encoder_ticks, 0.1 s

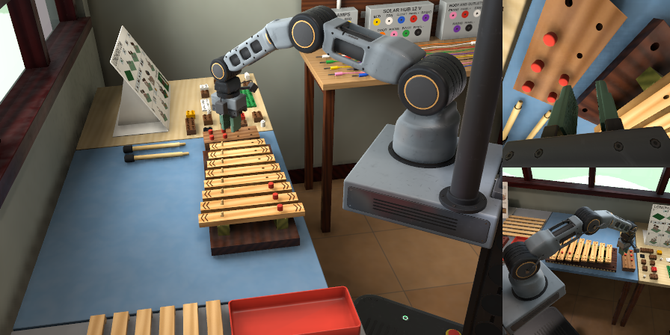R joints 9 70 54 0 57 87, 659 -99 90, 0 0 -100, -100 10 0, 26. Torso joints 573. Base. Camera -151 1102 805, 45 -73 -52, -86 -50 -5
2154,2840,2658,2044,2696,3034,26,573,0,0,2048

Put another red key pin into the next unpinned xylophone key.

2158,2884,2593,2043,2712,3029,26,573,0,0,2048
